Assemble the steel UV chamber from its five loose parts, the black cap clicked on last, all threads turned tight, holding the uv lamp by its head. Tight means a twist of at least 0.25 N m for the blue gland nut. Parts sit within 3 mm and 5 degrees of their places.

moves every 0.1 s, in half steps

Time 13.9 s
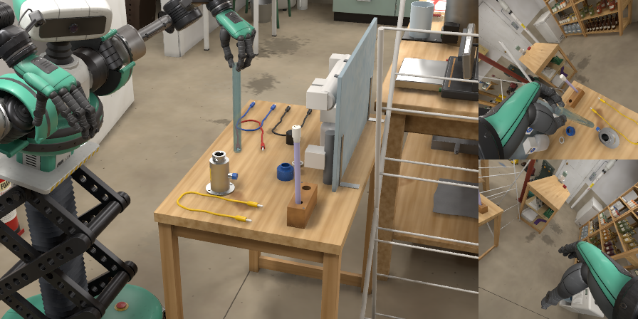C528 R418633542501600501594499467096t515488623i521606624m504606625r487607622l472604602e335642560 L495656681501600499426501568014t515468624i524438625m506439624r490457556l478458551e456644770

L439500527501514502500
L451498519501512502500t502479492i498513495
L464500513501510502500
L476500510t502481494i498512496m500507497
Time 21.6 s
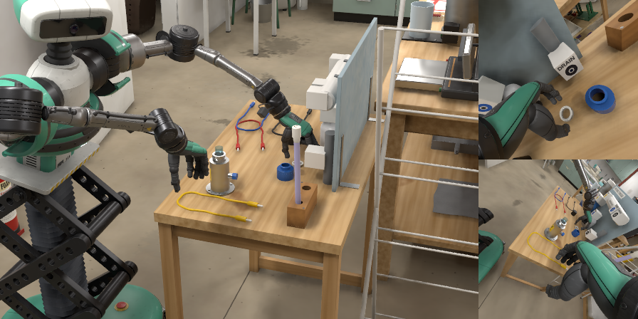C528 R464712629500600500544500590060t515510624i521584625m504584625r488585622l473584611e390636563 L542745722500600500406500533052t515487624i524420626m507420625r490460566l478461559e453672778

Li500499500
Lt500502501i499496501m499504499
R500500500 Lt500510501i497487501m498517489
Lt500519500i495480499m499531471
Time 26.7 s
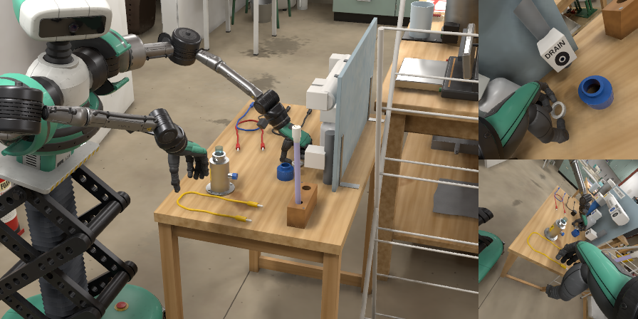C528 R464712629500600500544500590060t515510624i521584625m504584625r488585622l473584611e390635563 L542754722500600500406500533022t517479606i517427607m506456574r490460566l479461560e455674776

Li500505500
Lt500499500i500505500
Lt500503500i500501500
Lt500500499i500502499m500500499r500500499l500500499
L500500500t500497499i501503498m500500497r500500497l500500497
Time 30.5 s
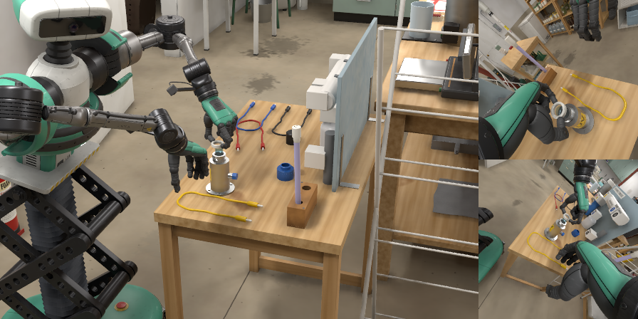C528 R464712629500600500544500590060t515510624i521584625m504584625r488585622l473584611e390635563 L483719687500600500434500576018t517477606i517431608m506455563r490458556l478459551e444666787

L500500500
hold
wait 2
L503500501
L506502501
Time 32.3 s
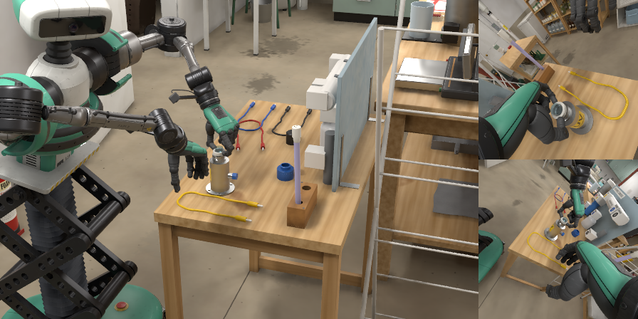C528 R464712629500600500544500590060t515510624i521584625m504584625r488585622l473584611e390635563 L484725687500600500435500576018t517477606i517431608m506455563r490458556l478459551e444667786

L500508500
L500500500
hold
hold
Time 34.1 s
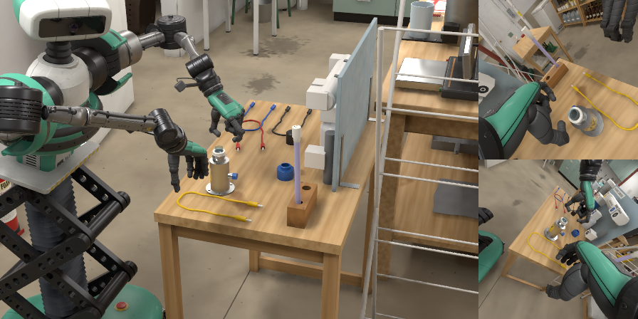C528 R464712629500600500544500590060t515510624i521584625m504584625r488585622l473584611e390635563 L490715689500600499420500560028t516483607i516423607m506457570r490460561l478460555e445666786

L539510513500464500500r500500502l501501504
L538512512500464500500m500500503r500500502l500500503
L538512512502464499500r500500502
L538514512502464499500m500500501r500500502l500500501
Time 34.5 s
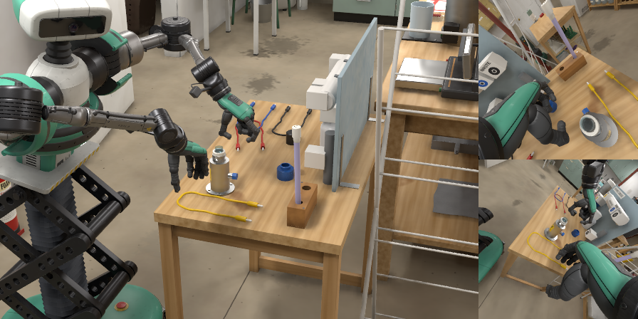C528 R464712629500600500544500590060t515510624i521584625m504584625r488585622l473584611e390635563 L499718692500600500407500537028t516483607i516423608m506457574r490460564l478461559e449666782

L537514514500464500500r500500502
L537514514500464500500r500500502e521496477
L539514513500464500500
L538512512500464500500
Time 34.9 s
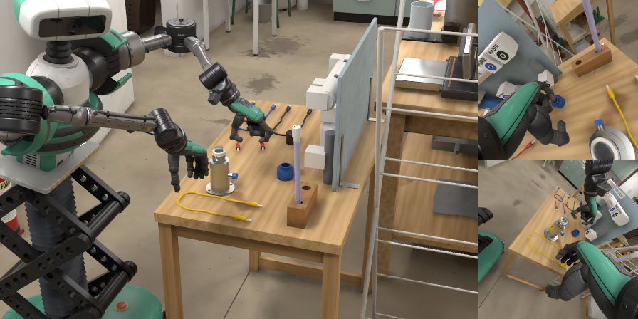C528 R464712629500600500544500590060t515510624i521584625m504584625r488585622l473584611e390635563 L507721695500600499401500510028t516483607i516423608m506457574r490460566l478461559e453666778

L536514513500462500500
L536512513502462499500
L539512513502464499500
L539514513500464500500
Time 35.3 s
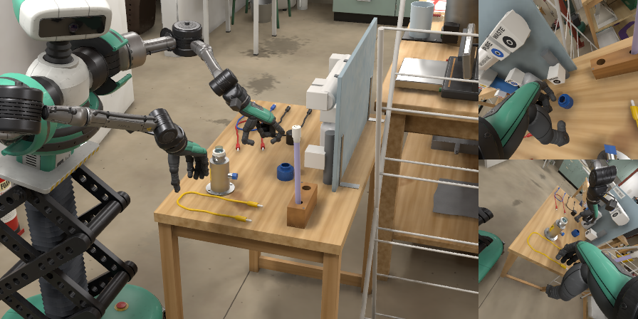C528 R464712629500600500544500590060t515510624i521584625m504584625r488585622l473584611e390635563 L515724697500600500402500482028t516483607i516423608m506457574r490460566l478461559e458667772

L536514513500464500500
L536514513500464500500
L536514513500464500500
L536516513500464500500
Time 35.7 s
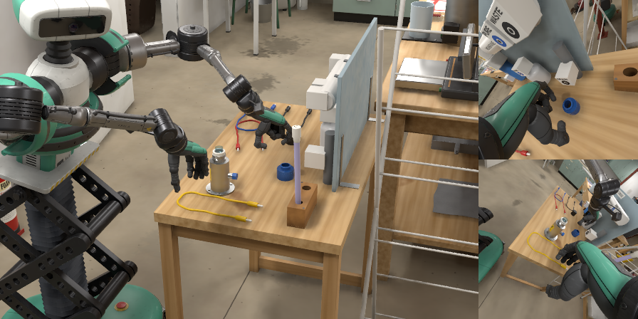C528 R464712629500600500544500590060t515510624i521584625m504584625r488585622l473584611e390635563 L523727700500600500410499456028t516483607i516423608m506457574r490460566l478461559e463668766

L535520511500464500500
L531524511502464499500
L525526510502466499500
L517528504500474500500
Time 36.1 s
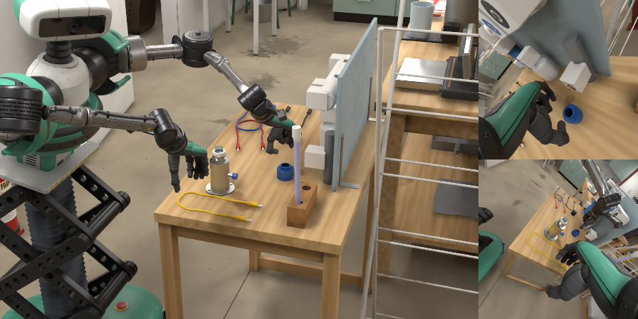C528 R464712629500600500544500590060t515510624i521584625m504584625r488585622l473584611e390635563 L530732703500600500425500434028t516483607i516423608m506457574r490460566l478461559e467671758

L508524502499482498500
L501514502
hold
hold
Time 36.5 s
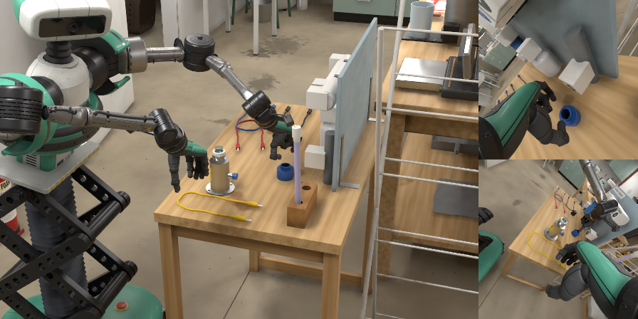C528 R464712629500600500544500590060t515510624i521584625m504584625r488585622l473584611e390635563 L531736703500600500430500428028t516483607i516423608m506457574r490460566l478461559e467673756

hold
Le504482495
Le506460491
L502498499e505448490
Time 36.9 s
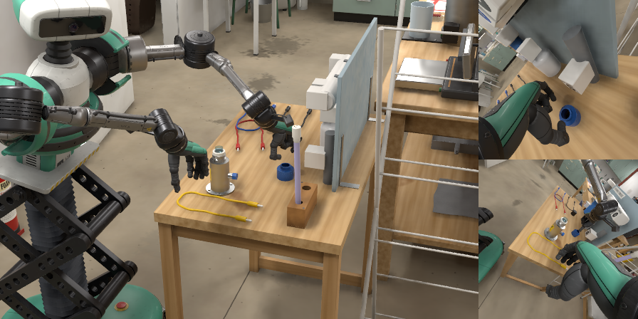C528 R464712629500600500544500590060t515510624i521584625m504584625r488585622l473584611e390635563 L531736703500600500430500428028t516483607i516423608m506457574r490460566l478461559e468669755

Le505446485
Le503444482
Le502446477
Le502448473
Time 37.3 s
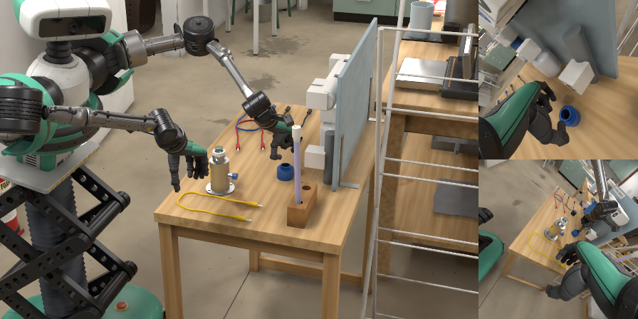C528 R464712629500600500544500590060t515510624i521584625m504584625r488585622l473584611e390635563 L531736703501600499430500429028t516483607i516423608m506457574r490460566l478461559e469657751

L499498503e500446469
Le497446464
Re500500500 Le496446460
L498502501501500502500e494436442
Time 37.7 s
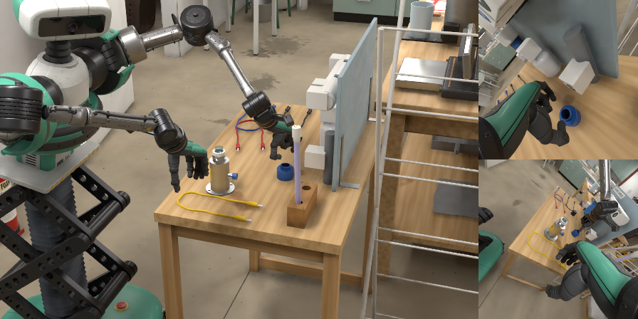C528 R464712629500600500544500590060t515510624i521584625m504584625r488585622l473584611e390635563 L531737703500600499430500429028t516483607i516423608m506457574r490460566l478461559e468646745

L501494502e494454457
Le495480484
hold
hold
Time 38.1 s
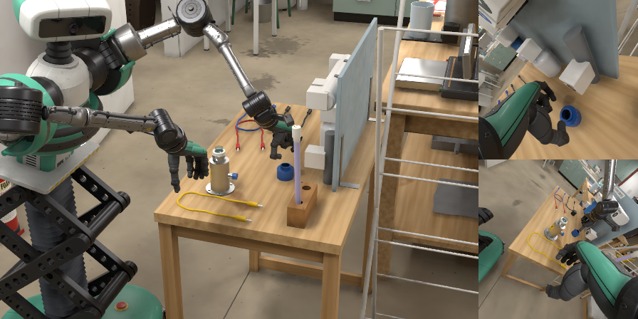C528 R464712629500600500544500590060t515510624i521584625m504584625r488585622l473584611e390635563 L531736703500600500430500429028t516483607i516423608m506457574r490460566l478461559e467640739

hold
hold
Lt500500501i500499502m500500501
Lt501504508i500493510m499499511
Lt503513515i502482516m499485534
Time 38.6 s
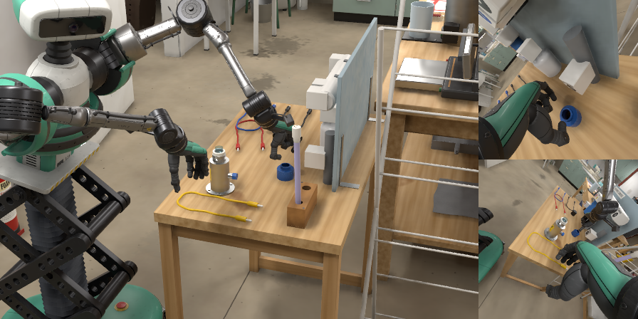C528 R464712629500600500544500590060t515510624i521584625m504584625r488585622l473584611e390635563 L531736703500600500430500429033t517485611i516418614m506457581r490460566l478461559e467640739

Lt498523515i504478514m499463547
Lt498523509i507481507m501442539
Lt498515502i503490501m501455518
Li504496499m501472502
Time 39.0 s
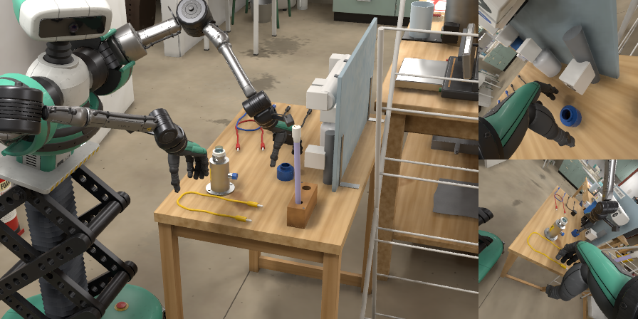C528 R464712629500600500544500590060t515510624i521584625m504584625r488585622l473584611e390635563 L531736703500600500430500429096t515510624i522395624m506403626r490460566l478461559e467640739

Lt500503499m501488499
Li502499500
Lt499493501i500506501m500504500
L499504498t500486502i500513502m500512500
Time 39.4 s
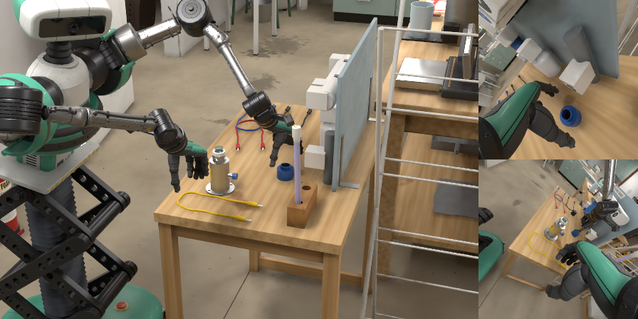C528 R464712629500600500544500590060t515510624i521584625m504584625r488585622l473584611e390635563 L531736703500600500430500429095t515508624i524398625m506398625r490460566l478461559e467640739

L498508497t500484501i500515501e505514504
L498520497t500489500i500512500m500512500e509530514
L498532501t500495500i500501500m500502500e511536514
L498540501t501480499i499509500m500512499r500499498l501499498e511542507
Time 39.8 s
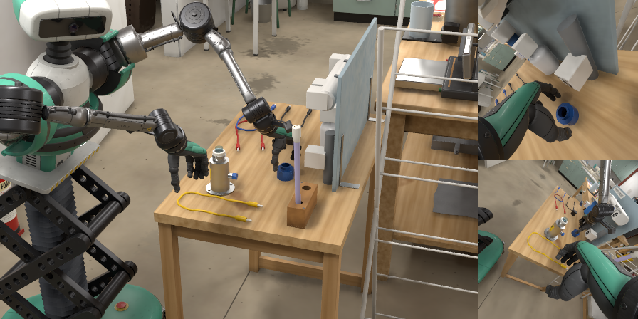C528 R464712629500600500544500590060t515510624i521584625m504584625r488585622l473584611e390636563 L531741703500600500430500429070t515494624i524410626m506409625r490460566l478461559e469645741

L500540500t500499500i500502500m500503500r500499500l501500500e508538509
L500530500t500491500i500505500m500505500r500500499e506530506
L500518500t499509500i501498499m500498500r500500501e504524507
L500506500i500498500l500500501
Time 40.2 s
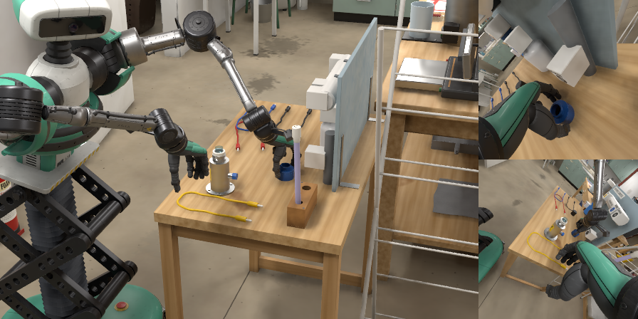C528 R464712629500600500544500590060t515510624i521584625m504584625r488585622l473584611e390635563 L531747703500600500430500428059t515489625i524414625m506414625r490460565l479461559e470652742

Lr500500501
Li500499500
hold
Lt500497500i500502500m500503500
Lt500491500i500507500m500508500
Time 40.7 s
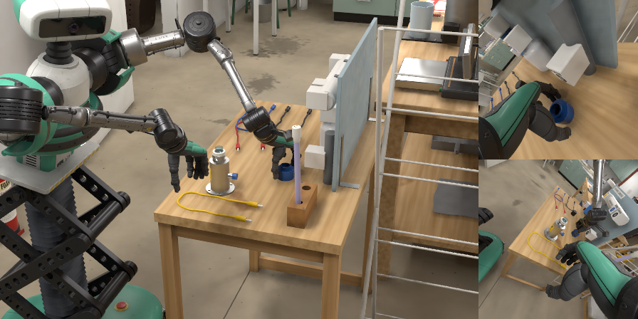C528 R464712629500600500544500590060t515510624i521584625m504584625r488585622l473584611e390635563 L531747703500600500430500428063t515492624i524414625m506414625r490460566l479461560e470652742

Lt500488500i500512500m500512500
Lt500489500i500512500m500512500
Lt501497500i500502500m500502500
Lt501484497i499506499m500506498r500500498l500500498
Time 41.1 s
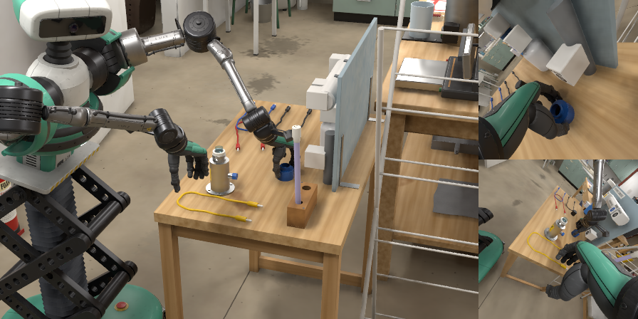C528 R464712629500600500544500590060t515510624i521584625m504584625r488585622l473584611e390635563 L531747703500600500430500428046t515484625i524423626m506423625r490460566l479461560e470652742

Lt503467491i499513497m499513496r500500497
Lt504460486i498520496m499519494l501500497
L500496500r500500497
L500478500t504460485i498524494m500522492r500500497l501499497e497500514
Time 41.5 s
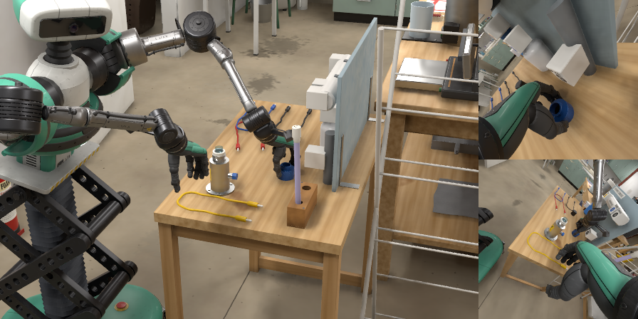C528 R464712629500600500544500590060t515510624i521584625m504584625r488585622l473584611e390635563 L531747703500600500430500429041t516480624i524423625m505424625r490460563l479461557e470652742

L497454499t503462486i498523494m500522493e494500528
L486430497500502500500t502465488i498522495m500520494r500500497l500500498e490498540
L474414493t502469491i497517497m500516496r500500497l500500498e485496547
L459412488500504500500t501474493i498514497m500514496l500500498e483486541
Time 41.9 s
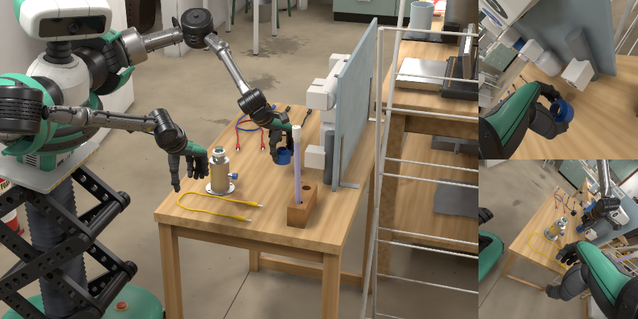C528 R464712629500600500544500590060t515510624i521584625m504584625r488585622l473584611e390635563 L527731701500600500429500429042t515480624i524423625m506424625r490460559l479460554e468652751

L444422483500504500500t501479495i498512498m500512497r500499497l500499498
L433432476500504500500t501482496i498510498m500510497l500499498
L424442472t501484497m500509498
L416452472501502502500t501483497m500510498r499499499l500499499
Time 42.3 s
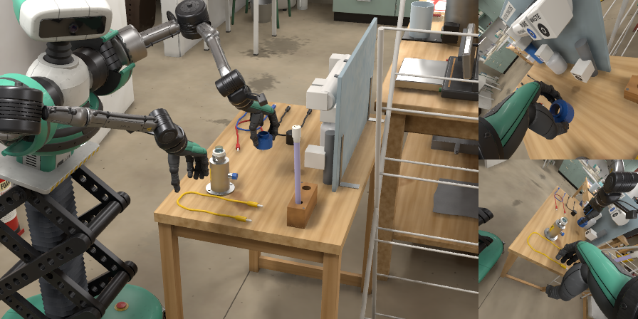C528 R464712629500600500544500590060t515510624i521584625m504584625r488585622l473584611e390636563 L512717696501600500427500431043t515482624i523424625m506425625r491459557l479459552e465646756

L414458472501504502500t502476494i499513498m500512497e490470499
L411464471501504502500t502470492i499515497m500514496r499498499e490464492
L410466469501504502500t502469491i499516497m500515495e492466491
L410474469t502469491e497474483
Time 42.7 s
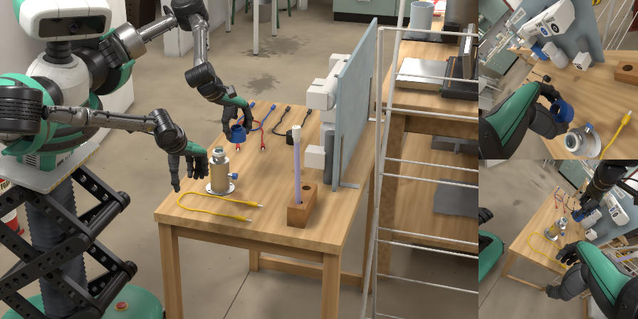C528 R464712629500600500544500590060t515510624i521584625m504584625r488585622l473584611e390635563 L494709690501600500425501434042t515481624i524424625m506425625r490457556l478458551e463640755

L415486471499502503500
L441510481499502503500
L471528492501502502500t502471492i498515497m500514496
L492524498t502473493i498514497m500513496
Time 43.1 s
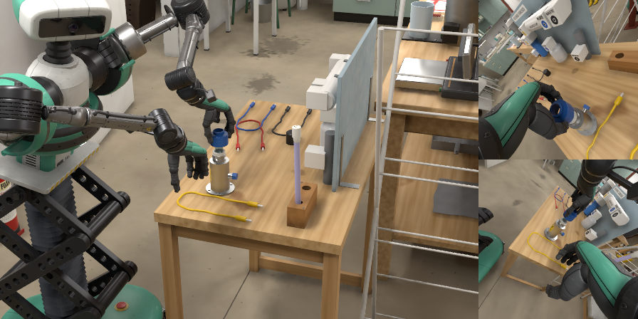C528 R464712629500600500544500590060t515510624i521584625m504584625r488585622l473584611e390635563 L483711687501600500424501435042t514481624i525424625m506425625r490457556l478458551e463638751

L497508499t502475494i498513498
Lt502476494i498512498m500512497
Lt502477495
Lt502478495m500511497
L499502498i498512498
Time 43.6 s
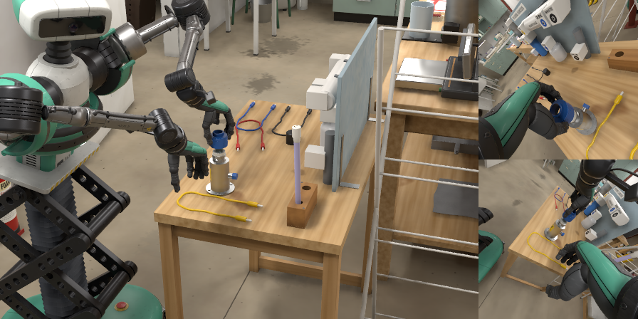C528 R464712629500600500544500590060t515510624i521584625m504584625r488585622l473584611e390635563 L483711687500600500424500435042t515482624i524424625m506425625r490457556l478458551e464639751

L499504498
L499508498t502476495m500512497
L500510500t502474493i498514497m500513496
L500510500t502473493
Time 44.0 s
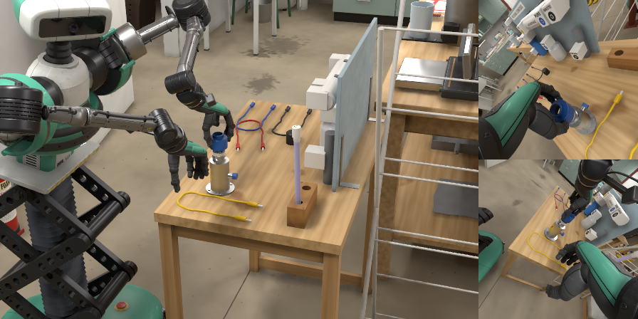C528 R464712629500600500544500590060t515510624i521584625m504584625r488585622l473584611e390635563 L483713686500600500424500435042t515482624i524424625m506425625r490457556l478458551e464639750

L500508500
L500508500t502472492i498515497m500514495
L498510501t502471492
L498510501
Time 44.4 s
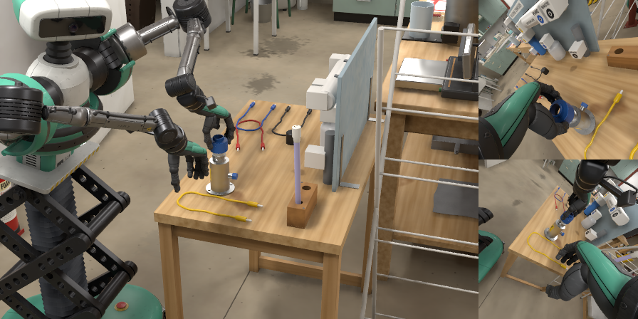C528 R464712629500600500544500590060t515510624i521584625m504584625r488585622l473584611e390635563 L483715686500600500424500435042t515482624i524424625m506425625r490457556l478458551e465640750

L500510500
L500510500m501514496
L500510500t502472492
L500510500i498514497m500513496
